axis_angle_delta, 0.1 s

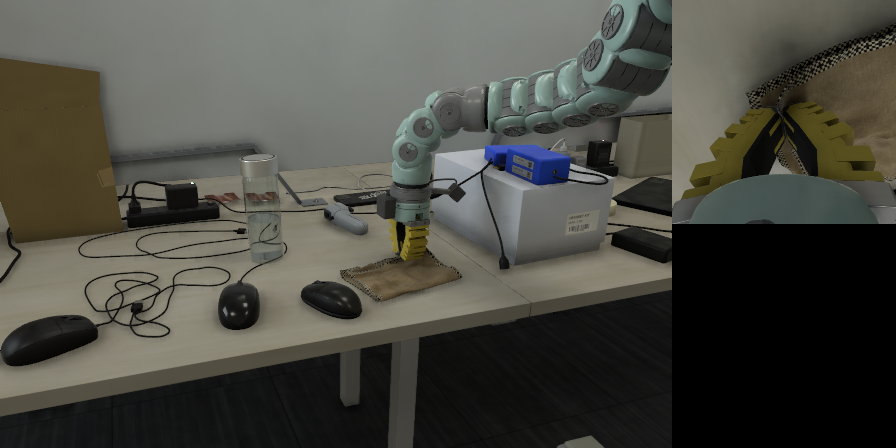R 553 145 26, 0 1 -100, -99 13 0, 0. Camera -242 732 437, 82 -46 -35, -49 -87 0

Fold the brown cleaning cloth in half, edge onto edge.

position: 0.1 0.4 1.9; rotation: 0.00 0.00 -1.00 5.0; gripper: 0.0
